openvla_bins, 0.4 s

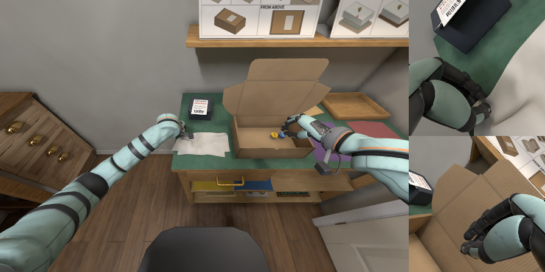R 263 -17 438, -17 17 97, -31 -94 11, 2, tips 13 32 105, 18 47 105, 3 47 105. L -104 -5 672, 1 60 80, -7 80 -60, 4, tips 14 -35 101, 17 -49 104, 4 -55 104. Base. Head 0 43. Camera 537, 0 -62 -79

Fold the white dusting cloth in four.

128 128 128 128 128 128 4 128 128 128 128 128 128 128 128 128 128 128 129 128 128 128 0 127 126 128 128 130 128 128 129 128 128 128 128 128 128
